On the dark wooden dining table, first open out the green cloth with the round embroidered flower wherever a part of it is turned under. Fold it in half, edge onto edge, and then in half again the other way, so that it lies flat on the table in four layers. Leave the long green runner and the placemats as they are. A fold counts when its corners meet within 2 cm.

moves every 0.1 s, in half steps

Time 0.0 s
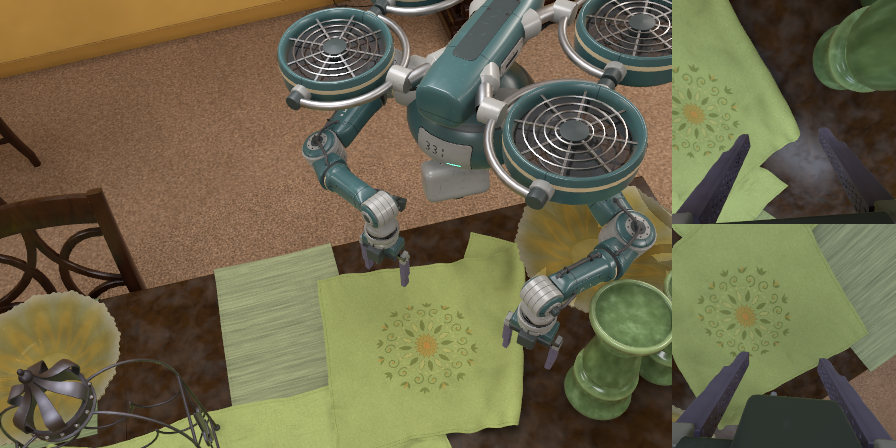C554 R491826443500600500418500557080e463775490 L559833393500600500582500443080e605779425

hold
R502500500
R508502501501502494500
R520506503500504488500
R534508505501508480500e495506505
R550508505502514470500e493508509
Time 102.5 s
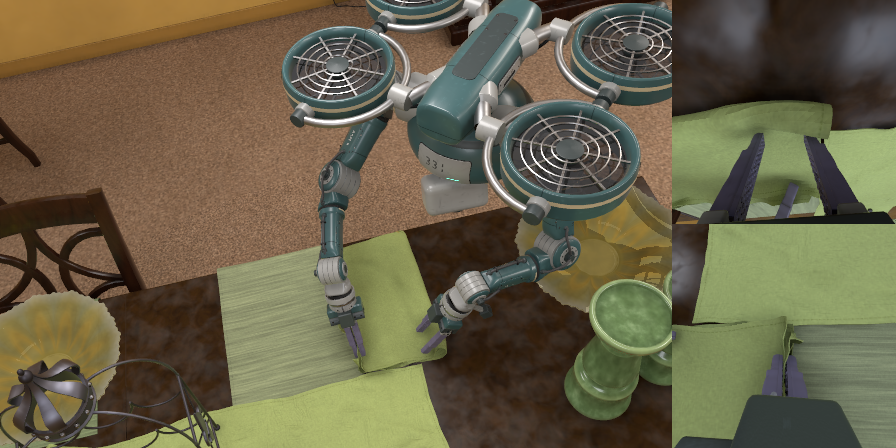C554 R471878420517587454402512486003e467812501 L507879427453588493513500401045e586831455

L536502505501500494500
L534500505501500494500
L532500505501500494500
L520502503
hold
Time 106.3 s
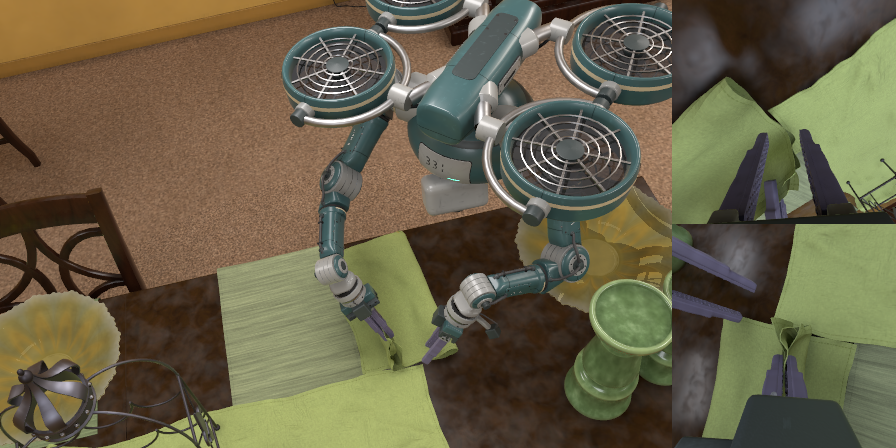C554 R489864424546584472413537468003e468807496 L509863412454588486475472407036e585822441

L439484422460548494500
L423490436461544492500
L408492456463540492500
L400496477467534493500
L398498491471530492500
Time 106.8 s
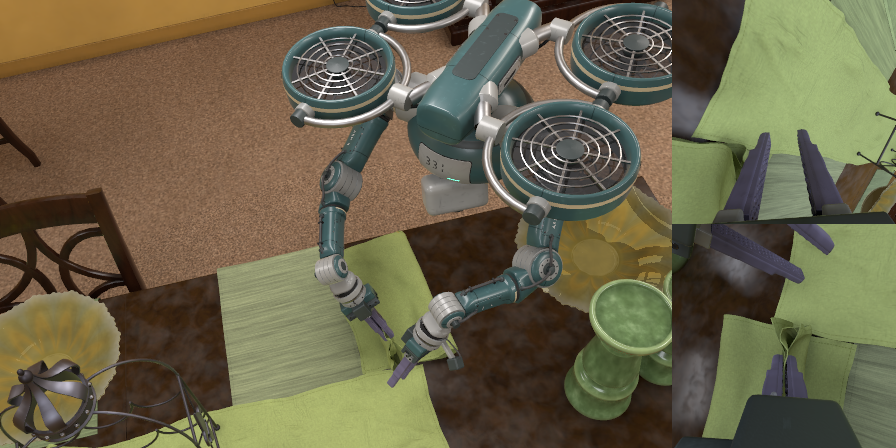C554 R489864424546584472413537468003e468806496 L489860395452584475439448441031e567813434

L403498502475526494500
L420498506481520495500
L442500508486514498500
R502500500 L469500503492508499500
hold
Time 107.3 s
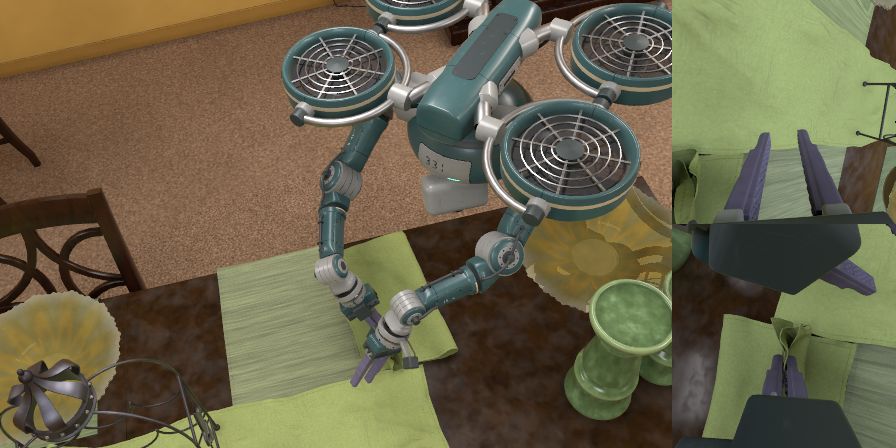C554 R489864424546584472413537468003e468806496 L471859395451582471429443459031e550805438

hold
L500502502
hold
hold
R500500500496500501500 L520500501503502496504
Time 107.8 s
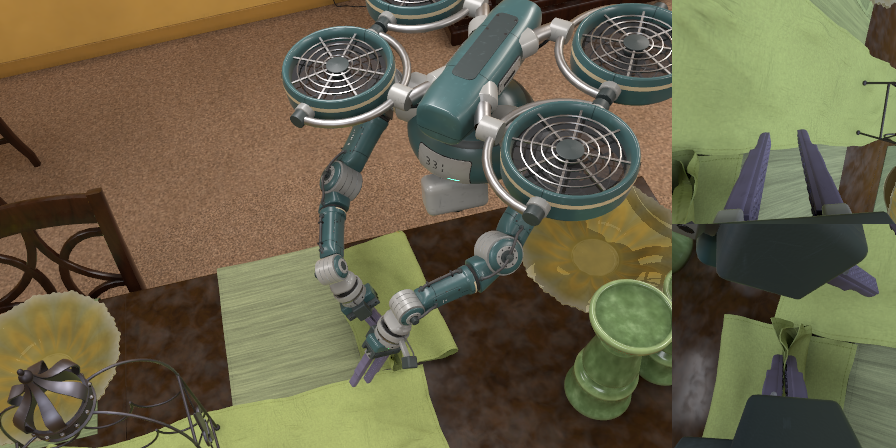C554 R489864424546584472413537468003e468807496 L471860395451582470428443460031e550805438

R500502500493500503500 L544502503505504491515
R500502502491502507500e482508524 L570506508511508481500
R500500502488504510500 L581508516514510476528
R500500502484504512500 L580510530518512472500
R502502500484504510500 L573512541519512470514
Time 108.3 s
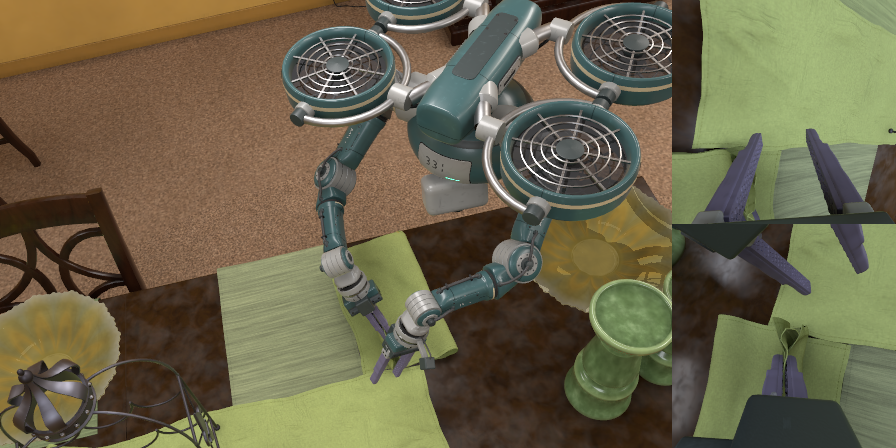C554 R489864424539584463410527467003e465809502 L487861399463591481418459461055e559808434

R500500498489502506500 L550512546518510474500
R500498498493500505500 L527512547517508482500
L508512544516508490500
L497512544513506492500
L490512543511504494500
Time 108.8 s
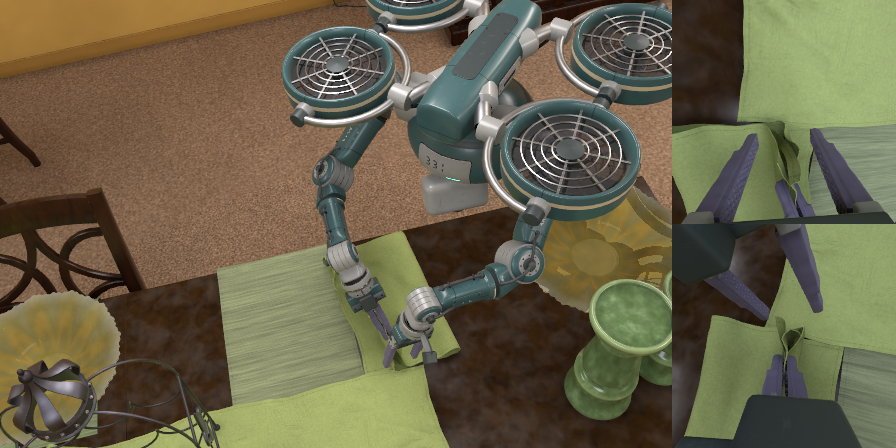C554 R489864424535584458408522466003e463811505 L494864410476597497410476463060e559808434

L486512540509504495500
R500500500 L486512536509504495500
L485510532507504495500
L489504521
hold
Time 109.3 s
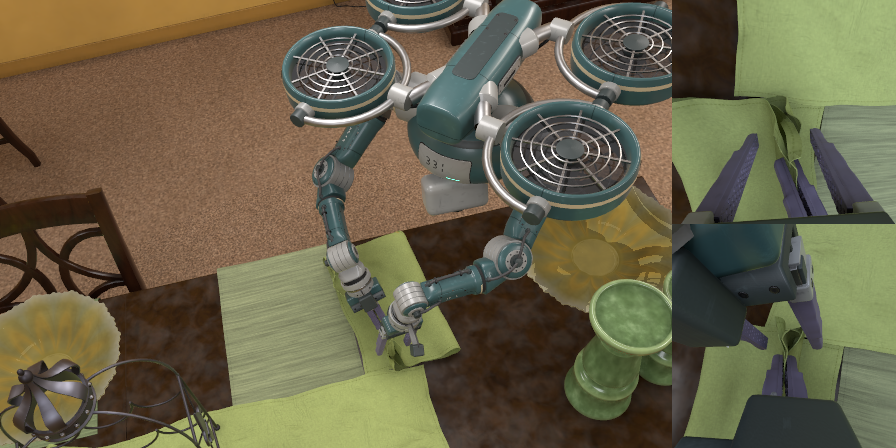C554 R489864424535584458408522466003e463811504 L490866418480598503408482464060e554808437

hold
hold
hold
L502502500496512499484
L506502501492522501470
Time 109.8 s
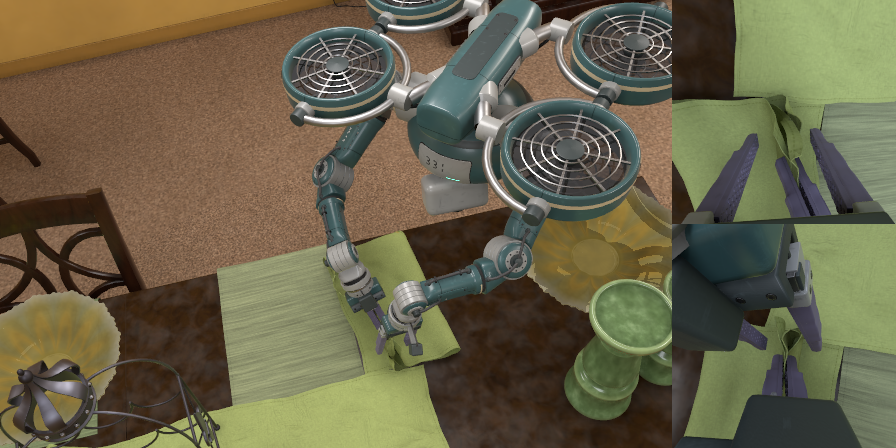C554 R489864424535584458408522466003e463811504 L490866419480598503407482467060e554808437

L508502501492524501500
L508502499496518499460
L506502499498510500500
L502502498500502500463
L503502496500500500500
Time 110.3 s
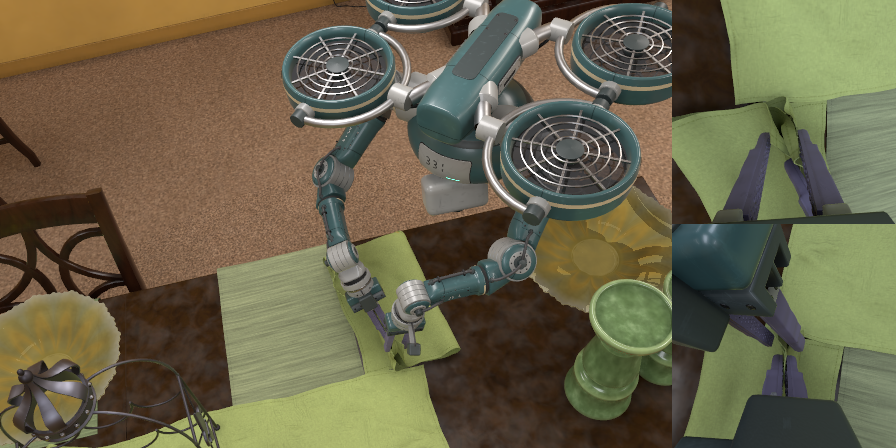C554 R489864424536584458409522466003e463811504 L492867418480598502404481480027e556809436

L501502494500500500477
L501504492
L503504492500498498493
L503504492500494498500
L503502490502490498500
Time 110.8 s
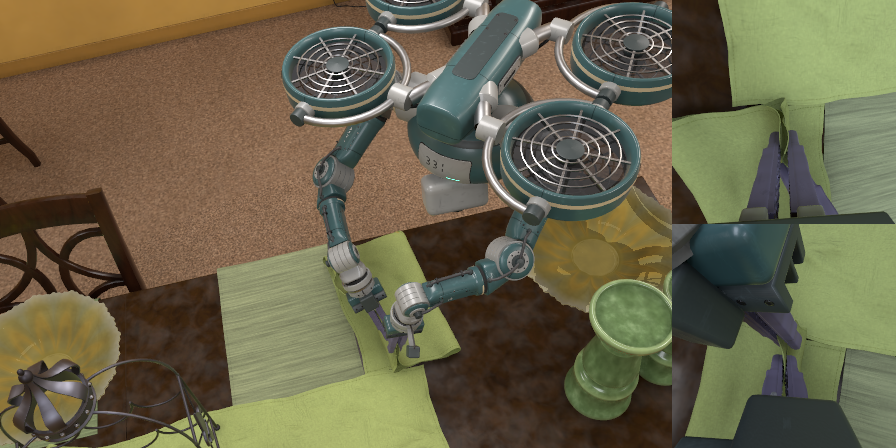C554 R490864424536583458409522465003e464811504 L491867417480598502404481478007e555808436

L501502490
L499502492500496500500
hold
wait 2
L505500495
L505500495496498499500
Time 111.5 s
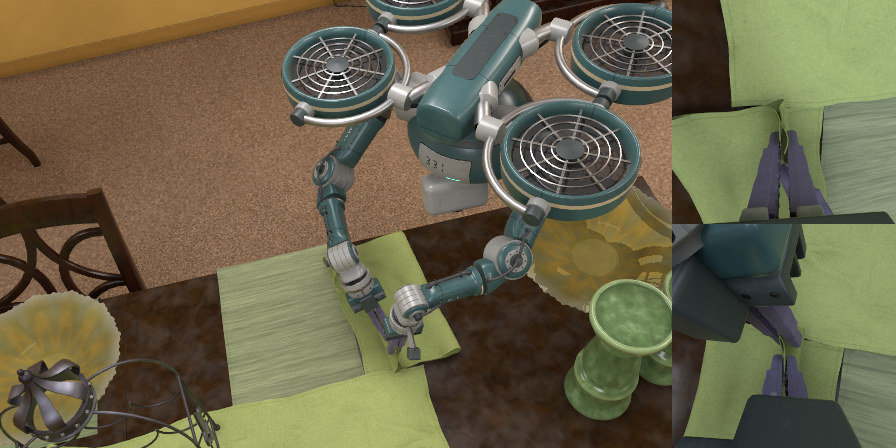C554 R489864424535583458408521466003e464811504 L491867417480598502405481475007e554807437

hold
hold
hold
L504500499
L504500501500500498500
hold
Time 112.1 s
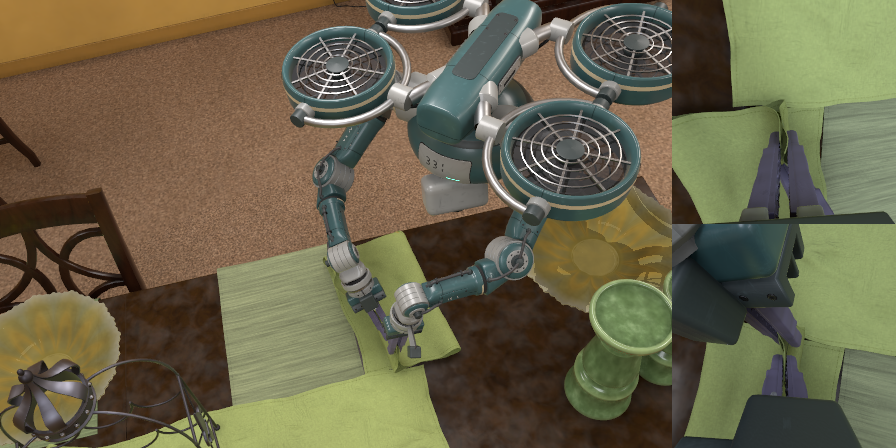C554 R490864424536583458409522466003e464811504 L491867417480598501405481475007e555808437

hold
hold
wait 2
L504502501498500500530
hold
L504502501500502502500
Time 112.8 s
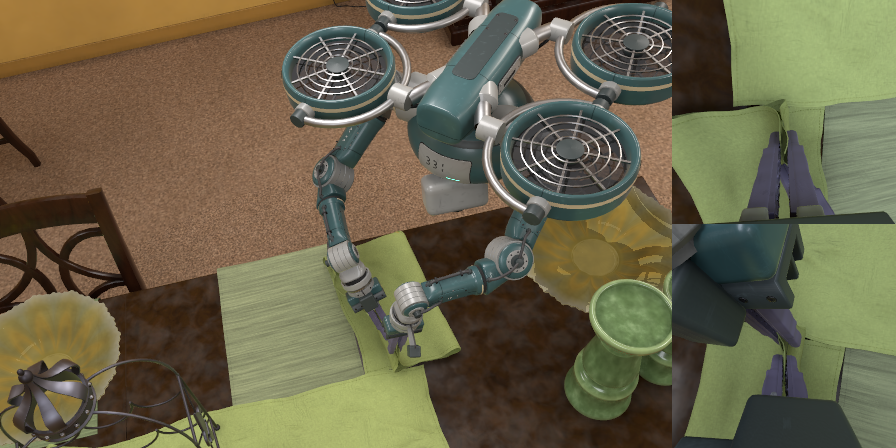C554 R490864424536583458409522466003e464811504 L491867417480598501405481475007e555808437

hold
L502500498500500500500
hold
hold
hold
